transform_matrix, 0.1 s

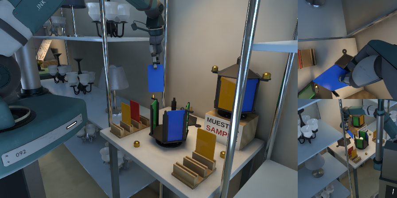R 208 570 290, 19 -42 -89, -17 88 -45, 0, tips 14 40 124, 16 53 126, 6 45 63. Base. Camera 502 -223 427, -36 88 -32, 93 38 0
matrix: -0.968 -0.166 0.188 0.208 -0.231 0.880 -0.415 0.570 -0.097 -0.445 -0.890 0.290; gripper: 0.000; thumb: 0.014 0.040 0.124; index: 0.016 0.053 0.126; middle: 0.006 0.045 0.063
base: 0.000 0.000 0.000

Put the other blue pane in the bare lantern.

matrix: -0.905 -0.323 0.275 0.235 -0.421 0.768 -0.483 0.572 -0.055 -0.553 -0.831 0.287; thumb: 0.016 0.050 0.122; index: 0.018 0.043 0.123; middle: 0.006 0.044 0.064
